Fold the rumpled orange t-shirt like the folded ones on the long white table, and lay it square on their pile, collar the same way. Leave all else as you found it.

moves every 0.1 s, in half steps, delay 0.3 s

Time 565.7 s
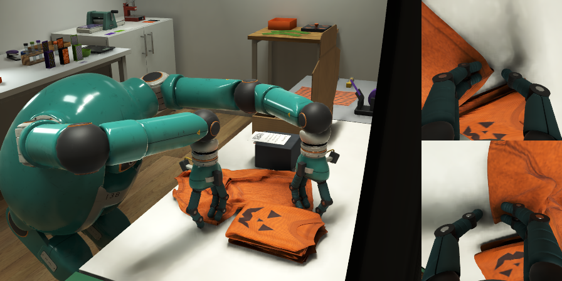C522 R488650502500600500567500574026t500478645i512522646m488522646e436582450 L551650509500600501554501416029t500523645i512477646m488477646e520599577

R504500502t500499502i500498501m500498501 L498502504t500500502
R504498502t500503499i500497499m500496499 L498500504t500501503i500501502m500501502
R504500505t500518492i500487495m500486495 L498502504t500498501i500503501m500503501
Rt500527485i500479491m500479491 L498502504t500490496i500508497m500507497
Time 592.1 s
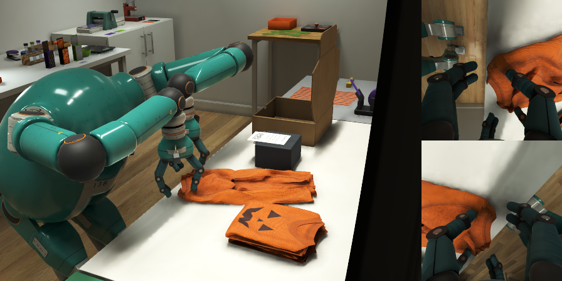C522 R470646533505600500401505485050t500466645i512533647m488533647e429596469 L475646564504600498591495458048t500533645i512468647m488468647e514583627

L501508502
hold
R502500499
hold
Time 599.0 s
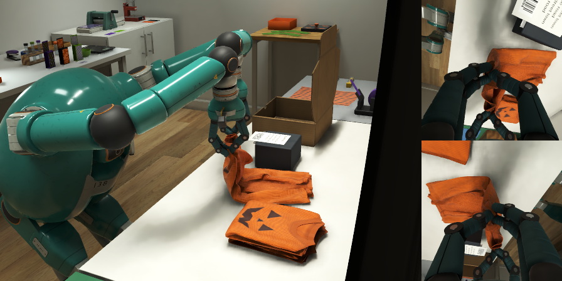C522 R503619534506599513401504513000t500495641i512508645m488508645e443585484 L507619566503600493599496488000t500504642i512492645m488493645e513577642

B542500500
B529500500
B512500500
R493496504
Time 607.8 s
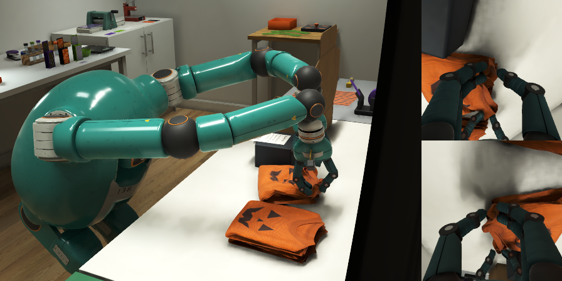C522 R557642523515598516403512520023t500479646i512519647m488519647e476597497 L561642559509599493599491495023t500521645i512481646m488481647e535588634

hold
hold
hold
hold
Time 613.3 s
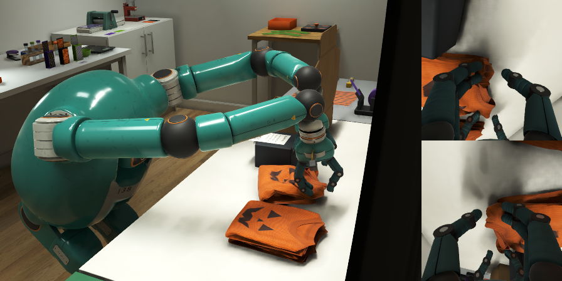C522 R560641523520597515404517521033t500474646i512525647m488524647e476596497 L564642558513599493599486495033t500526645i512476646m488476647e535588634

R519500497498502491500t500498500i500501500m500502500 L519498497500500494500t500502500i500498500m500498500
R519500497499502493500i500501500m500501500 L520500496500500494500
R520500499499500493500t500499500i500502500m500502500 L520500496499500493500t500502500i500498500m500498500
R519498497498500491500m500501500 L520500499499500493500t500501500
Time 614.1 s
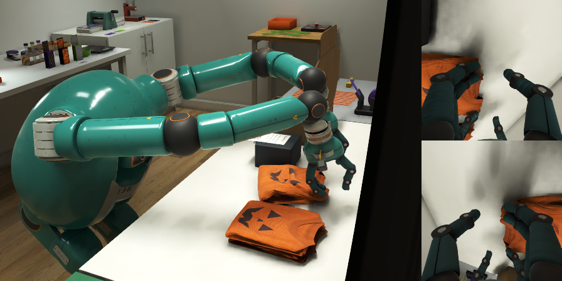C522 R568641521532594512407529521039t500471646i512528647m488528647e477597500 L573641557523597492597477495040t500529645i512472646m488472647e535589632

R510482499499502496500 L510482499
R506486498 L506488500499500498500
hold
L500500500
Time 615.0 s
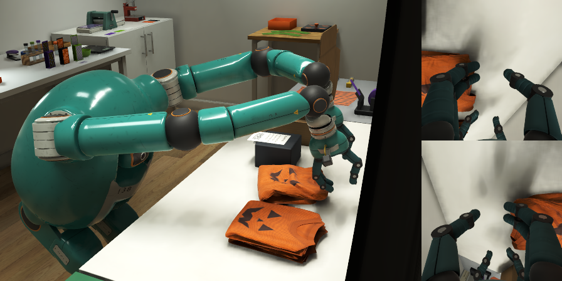C522 R571637521536593511408533522039t500471646i512528647m488528647e478595503 L576638557525597491597475495040t500529645i512472646m488472647e535588631

R487468500502502506500t500499500i500501500m500501500 L487468503497502505500t500501500i500499500m500499500
R483466499502502506500i500501500 L481466503498502507500i500499500
R477464498502500506500t500499500i500501500m500501500 L479464502500502506500t500501500i500499500m500499500
R471460496504500505500 L473460505498502504500
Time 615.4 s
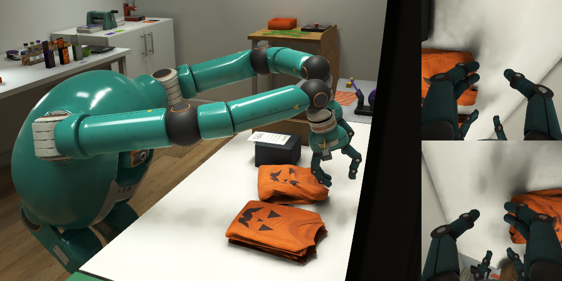C522 R569632521533594512407529523041t500470646i512529647m488529647e477592505 L574632557522597490597477494042t500530645i512471646m488471647e534586632

R466458497504502505500t500498500i500501500m500501500 L465456506498502504500t500501500i500499500m500499500
R461456497502502506500t500499500m500501500 L461454507498502504500i500499500m500499500
R460456499502500506500 L460456505500502506500e491474508
R474474501 L475472505
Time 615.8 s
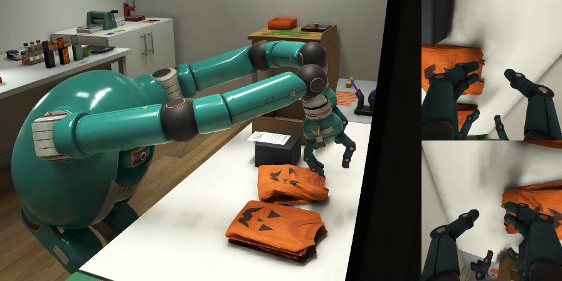C522 R563623520529595514406525524043t500469646i512530647m488529647e475588499 L568623558518598488598481493043t500531645i512471646m488470647e533583634

R492492499501500502500e495490494
R500500500
hold
R494500502 L493500498
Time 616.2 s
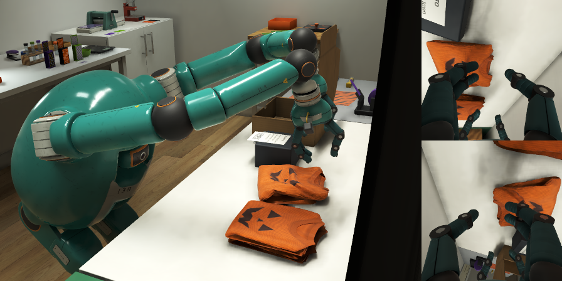C522 R557617520527595515406523524044t500469646i512530647m488530647e473585494 L562617559516598488598483492044t500531645i512470646m488470647e532579635

R470504507 L466504500
R443508514497498500500t500501500i500499500m500499500 L436506502500500497500m500501500
R430508517497496500500 L425510501502500496500t500499500i500501500
R433510517 L429512502503500497500
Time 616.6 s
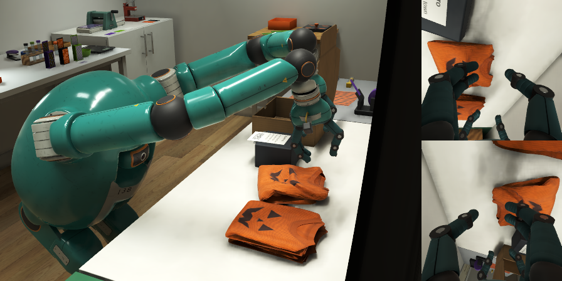C522 R555617521527595515406522524044t500469646i512530647m488530647e471585490 L559617559516598488598483492044t500531645i512470646m488470647e532579636

R440514516500496500500t500501500i500499500m500499500e473502455 L436514502503500497500t500496499i500503499m500503499
R448518515497496500500 L442516502t500498500i500502500m500501500
R453518513497496500500t500501500i500499500m500499500 L449518501502500499500t500497500i500503500m500503500
R459518514 L457520502503500497500t500501500i500499500m500499500
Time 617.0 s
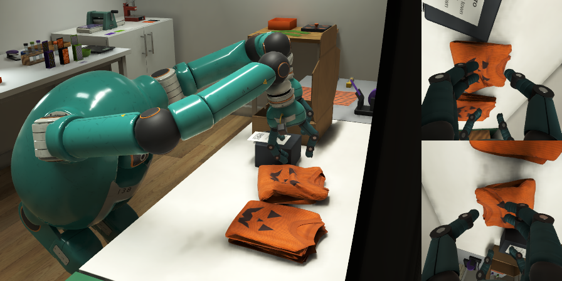C522 R540620524527595514405524522043t500470646i512529647m488529647e464586477 L544620559519598489598480492042t500530645i512471646m488471646e531578638

R465520511498498501500 L463522500t500501500i500499500m500500501
R469524510497496500500t500502500i500499500m500499500 L466524500502500499500t500501500i500500501m500500501e499494496
R474526509497496500500t500501500 L470526502502500499500i500501500m500501500e500498497
R475530508497496500500 L472530500502500496500i500501500
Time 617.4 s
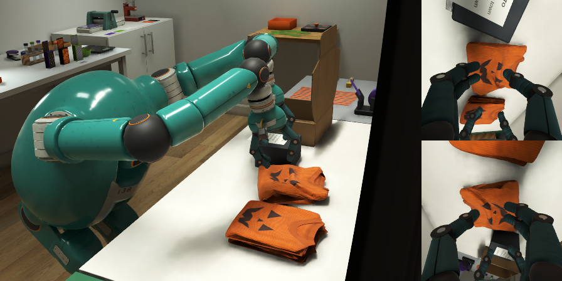C522 R530624527527595513405524519041t500470646i512528647m488528647e461588471 L533624559521597491597478492040t500529645i512472646m488472647e531579638

R478534508 L476534499
R481536508497498500500i500499500m500499500 L480536501502500499500m500501500
R487538506497496500500 L486540502503500497500t500499500m500500499
R490538503 L490538501m500499500
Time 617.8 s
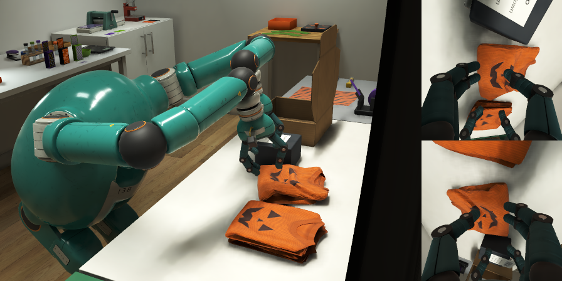C522 R525631529527596512405525516039t500471646i512528647m488528647e459591469 L527631559524597492597476492039t500529645i512473646m488473647e532579636

R494524502499498498500 L494524500m500499500
hold
hold
L500500500
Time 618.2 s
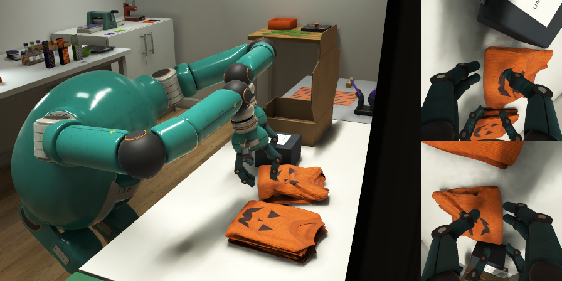C522 R522638530528596510404526514039t500471646i512527647m488527647e458594467 L525638559525597493596475491038t500528645i512473646m488473646e533582635

Rt500501500i500499500m500499500 L500502500
R500510500 L500510500t500497500i500503500m500503500
R499520498e497502497 L501520502t500499500i500502500m500502500
R499524498t500501500m500499500 L503524500t500496499i500504499m500504499
R498522501 L500524500t500501500i500500501m500499500
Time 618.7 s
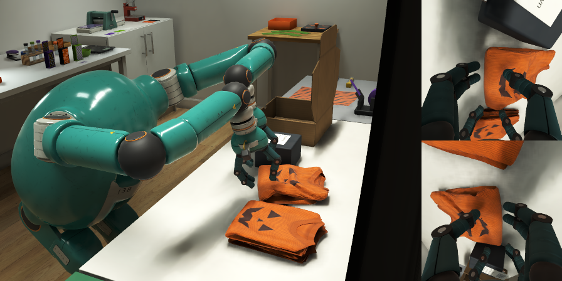C522 R522638530528595510405526514038t500472646i512527647m488527647e459595467 L525639559525597493596475491038t500528645i512473646m488473646e533582635

R498524501t500501500i500499500m500499500 L500524500t500498500i500502500m500502500
R498524501t500501500 L500524500t500501501i500500501m500499501
R500518500 L502518499
R502512499t500501500m500499500 L503510500i500501500m500500501
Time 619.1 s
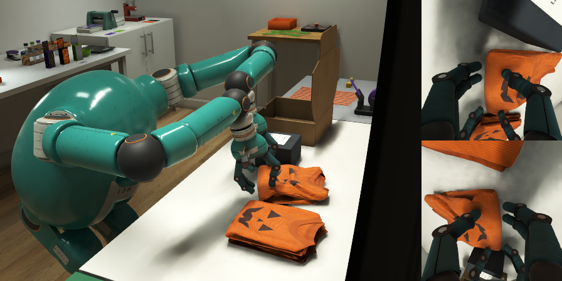C522 R522644530528596510405526514036t500473646i512526647m488526647e458596467 L525644559525597493596475491034t500526645i512475647m488475646e534585634

R502510499i500499500 L503508500i500500499m500501500
R502508499t500503500i500497500m500497500 L503508500i500501500
R503506500t500505499i500496499m500496499 L502506499t500496499i500504499m500504499
Rt500503500i500497500m500497500 L502502499t500497500i500503500m500504500
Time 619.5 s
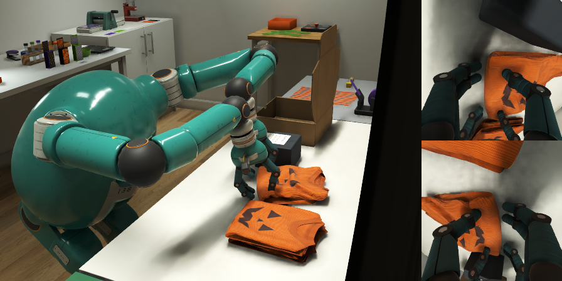C522 R522647530528596510405526514034t500474646i512525647m488525647e458598466 L526647560525597493596475491034t500526645i512476647m488475647e534586634

R503502500t500505498i500496499m500496499 L504502499t500495499i500504499m500505499
Rt500512496i500492498m500491498 Lt500487496i500510497m500510497
Rt500502500i500499500m500499500 Lt500499500i500501500m500502500
R502500499t500510497i500492498m500492498 L502500499t500489497i500508498m500509498
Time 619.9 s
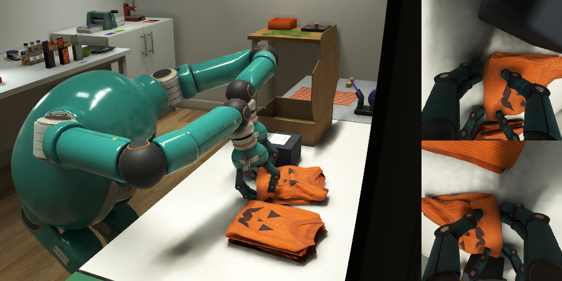C522 R523648530528595510405526514027t500477645i512522646m488522646e459599467 L526648559525597493596475491028t500523645i512479646m488478647e534587634

R503502500t500519491i500484494m500484494 Lt500481491i500516494m500516494
R503502500t500526486i500479491m500479491 L503502500t500474487i500521492m500521491
R504502499t500520490i500483493m500483493 L503502500i500517493m500517493
L503502500t500484492i500515494
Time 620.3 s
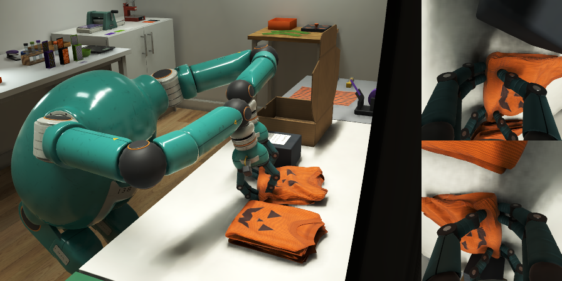C522 R523648530528595510405526514012t500486643i512515645m488515645e459599467 L527649559525597493596475491011t500514643i512486645m488486645e534587634

Rt500519490i500483493m500484493 Lm500514494
R503502500t500520489m500483492 L503502500t500483491i500516493m500515493
R504502499i500482492m500482492 L504502499i500517492m500516492
Lt500482490m500517492
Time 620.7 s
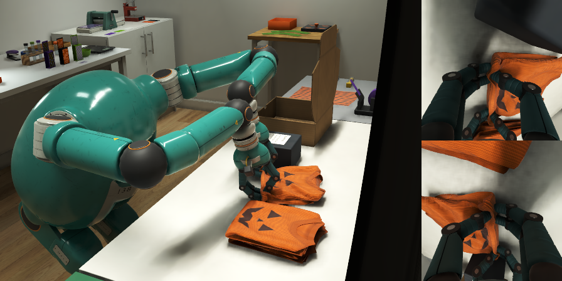C522 R524649530528595510405526514001t500492641i512511644m488510644e459599467 L527649559525597493596475491000t500506640i512492643m488493643e534587634

R503502500 L502502499
R503504500t500521488m500482492 L503502500
Ri500482492 L503502500t500481489i500518492m500517492
hold
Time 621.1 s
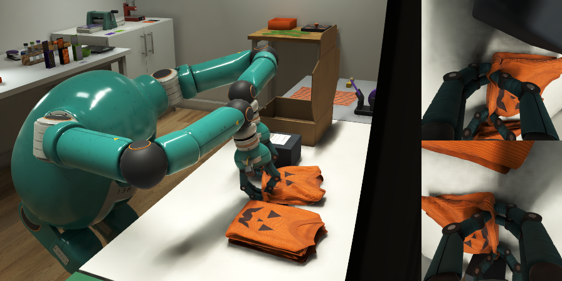C522 R524649530528595510405526514001t500492642i512510644m488510644e459599467 L528649559525597493596475491000t500505641i512492644m488493644e534587634

Ri500481491m500481491 Li500518491m500518492
Li500519491
Lm500518491
Lt500480488
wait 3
R502494499 L502492499500500497500e497488497
R503484497500500497500 L504482499500500494500
R505478496498500494500 L506478498500500494500
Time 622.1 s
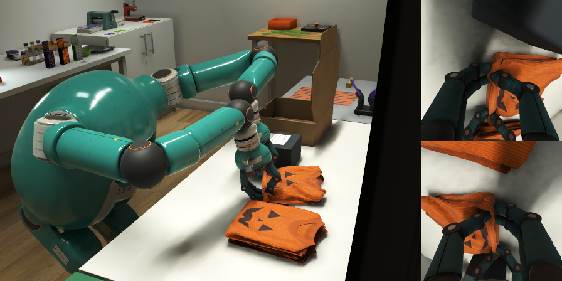C522 R525649530528595510405526514001t500492642i512510645m488510644e459599467 L528649559525597493596475491000t500506641i512493645m488494644e534587634

R506478498498502494500t500522487 L506478498500500494500m500518491
R507476496498502494500 L507476496498500494500
R507474496498500494500 L509474495498500494500
R509472495498500494500 L510474497499500493500i500519490
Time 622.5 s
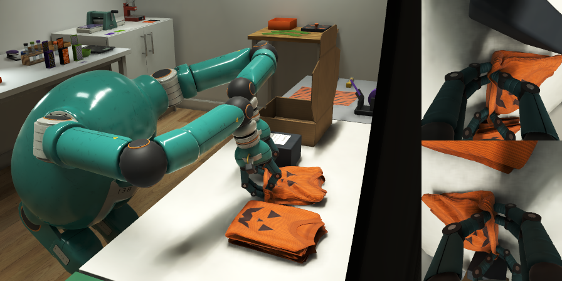C522 R525645529530595509405529514001t500492642i512510644m488510644e459597467 L529645559528596493595471491000t500506641i512493645m488494644e534584634

R509472495498502494500 L509472495499500493500t500479488
R512470495498502494500 L512470495499500493500
R515468496499502493500 L515470496499500493500
R516468494499500493500 L516468494499500493500m500519490
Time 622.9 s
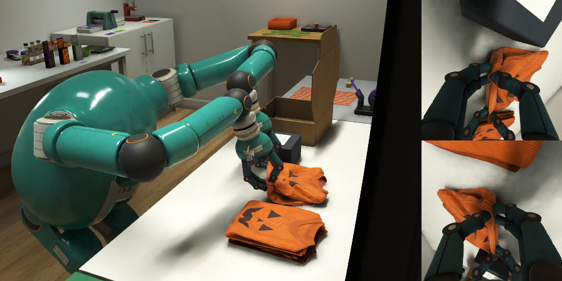C522 R527640528535594508407533514001t500492642i512510644m488510644e459594467 L531640558533594492594467492000t500506641i512493645m488494644e533582634

R518466493499502493500 L519466495499502493500t500479487
R520462493498502491500 L520464493499502493500
R522462495496502493500e502476509 L523462493498502491500e497494497
R522464495496502493500i500481491e502476509 L523462493496502493500e493482504
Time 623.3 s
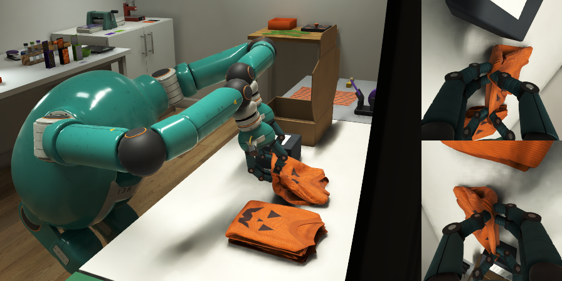C522 R531633527539592507409538515001t500492642i512510644m488510644e459591468 L534632557538592492592462492000t500505642i512493645m488494645e532580633

R520462493499502493500 L523464493498502494500
R519464492499502493500 L522462492499502493500
R519464492498502494500 L521464490498502491500
R519466492498502494500 L521466490
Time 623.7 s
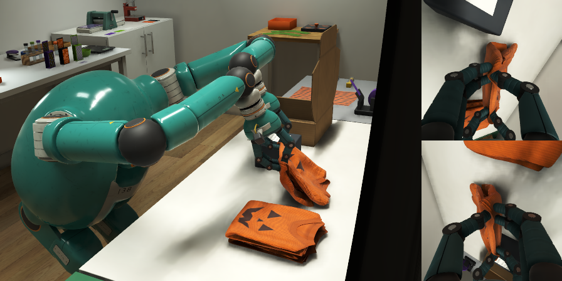C522 R535624526545589504411544515001t500492642i512510644m488510644e459587470 L539624555542590489590457491000t500505642i512493645m488494645e531576634

R518464493498504494500 L519466492498502494500
R516464491498504494500 L519464492498502494500
R515462493498502494500 L519462492498502494500
R515462493498502494500m500481491 L518462493498502494500
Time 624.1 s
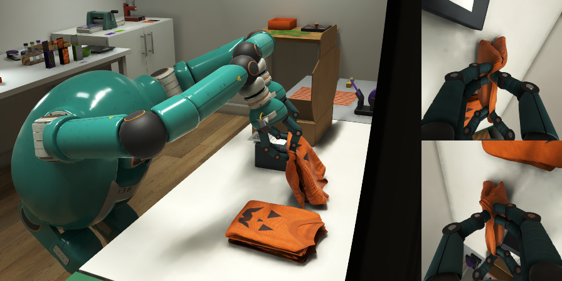C522 R540616524549587503414548516001t500492642i512510644m488510644e460583472 L544616553546588488587453490000t500505642i512493645m488494645e531574633

R516464491498504494500 L518462493498502494500
R515466493499504496500 L519464492499504496500
R515466493499504496500 L518468490499504496500
R516470491499504496500 L518470490499504496500
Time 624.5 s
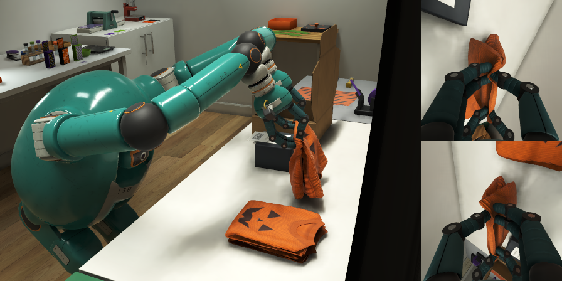C522 R543608522552585500416552518001t500492642i512510644m488510644e460580474 L548608552550585486585449490000t500505642i512493645m488494645e530572632

R516474491499504496500 L519474492499504496500e495488497
R516478491499504496500 L521478490499504496500
R514484491499504496500 L519484492499504496500
R508492494 L510492494
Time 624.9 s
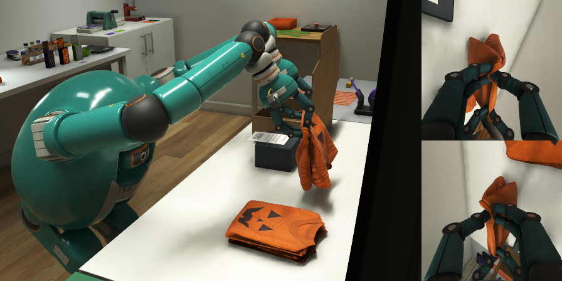C522 R547601521555584498418554520001t500492642i512509644m488509644e461577477 L552601549552584483583446487000t500505642i512493645m488494645e529570631

R503498497 L503498497499500498500
hold
hold
hold
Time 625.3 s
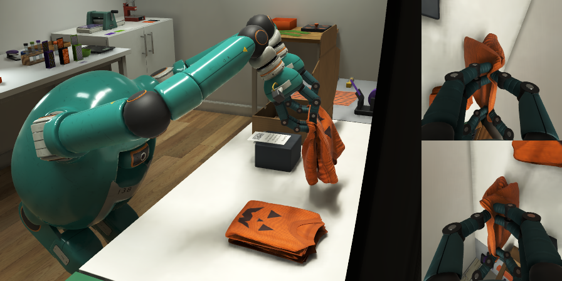C522 R549598519557582496420556521001t500492642i512509644m488509644e461576478 L556598548553583482582444486000t500505642i512493645m488494645e529570630

hold
hold
hold
hold
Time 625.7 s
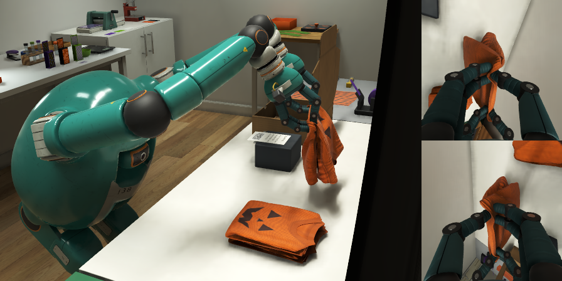C522 R549598519557582496420556521001t500492642i512509644m488509644e461576478 L556598548554582482582444486000t500505642i512493645m488494645e529570630

hold
hold
hold
hold
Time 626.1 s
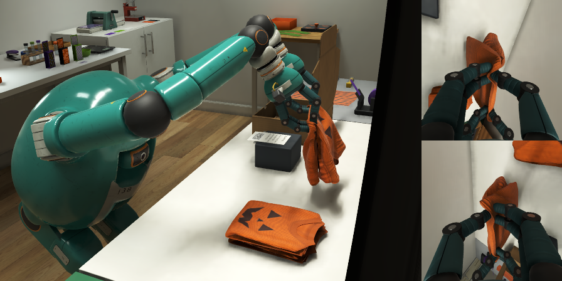C522 R549598519557582496420556521001t500492642i512509644m488509644e461576478 L556598548554582482582444486000t500506642i512493645m488494645e529570630

hold
hold
hold
hold
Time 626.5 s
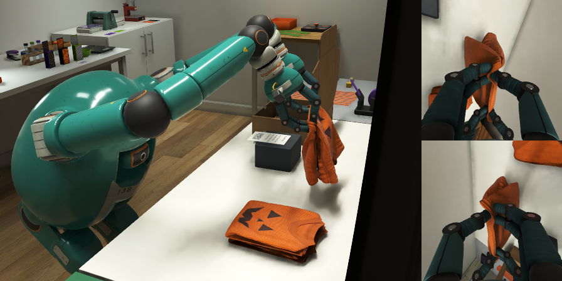C522 R549598519557582496420556521001t500492642i512509644m488509644e461577478 L556598548554582482582444486000t500506642i512493645m488494645e529570630

hold
hold
R499498480500502500500e489492491 L502498477500502500500
R498496457500506500500 L504496455498506501500
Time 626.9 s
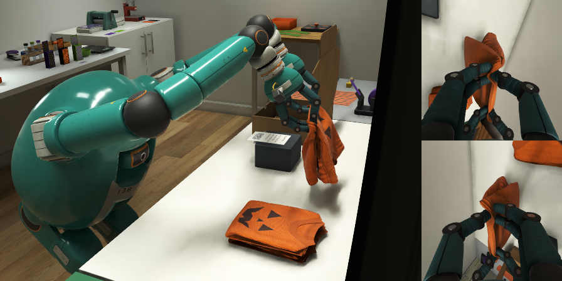C522 R549598519557582496420556521001t500492642i512509644m488509644e461577478 L556598548554582482582444486000t500505642i512493645m488494645e529570630

R496496446499508498500 L503496448497508500500
R496498449499506498500 L501496449499508498500
R497496453499506498500 L503498451499506498500
R495498454500506500500 L503498451499506498500
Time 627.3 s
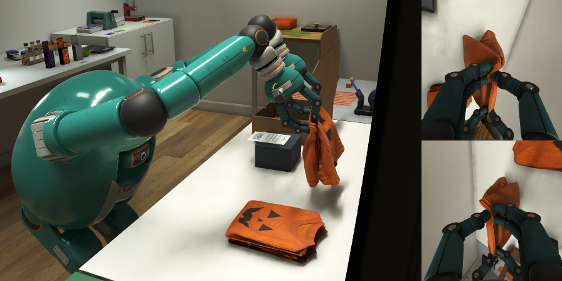C522 R549597513557582495421556524001t500492642i512509644m488509644e459576475 L556597542553583480582444484000t500505642i512493645m488494645e529569624

R495498454500506500500 L503498453499506498500
R497500456500506500500 L501498455499506498500
R495500457499506498500 L499498456499506498500
R494500458499506498500 L501500457499506498500
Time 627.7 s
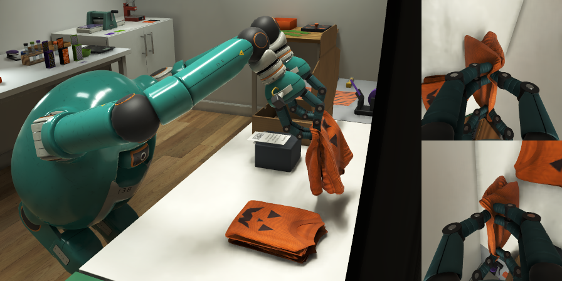C522 R548597502557582492422557527001t500492642i512509644m488509644e455577470 L557597530552582476580443481000t500505642i512493645m488494645e529569615

R494498458 L499500459
R495500460500504500500 L499500459500504500500
R495500460500506500500 L499500459500506500500
R495500463499506498500 L498500460499506498500
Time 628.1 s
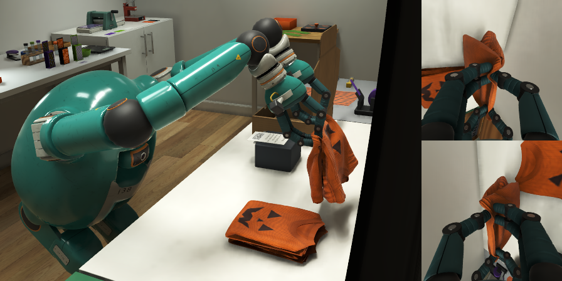C522 R547596493557581489424558530000t500492642i512509644m488509644e452578466 L557596521552582474579443478000t500505642i512493645m488494645e527570606

R495502463499504498500 L499500462
R495502463500504500500 L499502462499504498500
R495502463500504500500e487494490 L498502460
R493502464499504498500e485494489 L497502463500504500500
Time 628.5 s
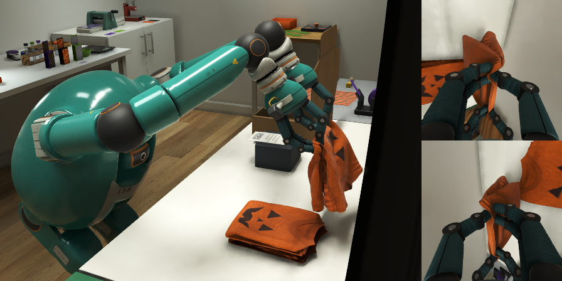C522 R546597484557581487425558533000t500492642i512509644m488509644e449579463 L557597512551581472578443475000t500505642i512493645m488494645e525570598

R492502465499504498500 L496502464499506498500
R493502467500504500500 L497502463
R494502465500504500500 L499504464500504500500
R493504467500504500500 L497504466500504500500
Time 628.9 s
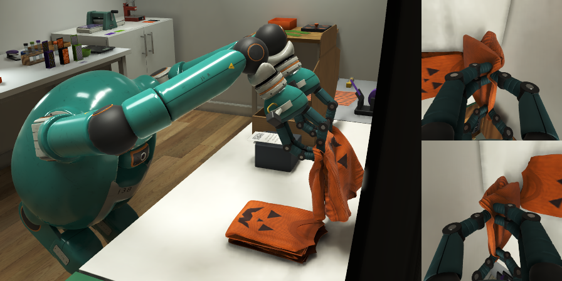C522 R545597476557581485427558535000t500492642i512509644m488509644e446579461 L556597503550581470577442473000t500505642i512493645m488494645e523571591

R493506467500504500500 L496504467499504498500
R494506468499504498500 L496504467
R493504470499504498500 L495504470499502498500
R492504472 L495504473500504500500
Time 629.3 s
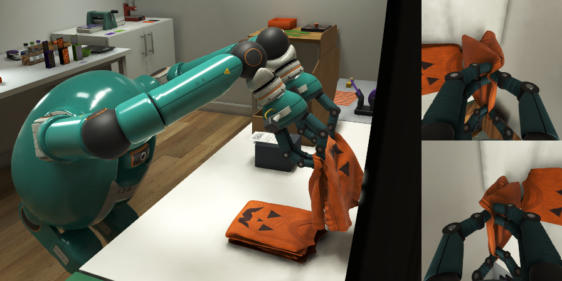C522 R544598468557581483428558537000t500492642i512509644m488509644e444580459 L556598495549581468576442471000t500505642i512493645m488494645e519572584

R494502484 L496502483
R499502496
L501500502499500498500
L501500502
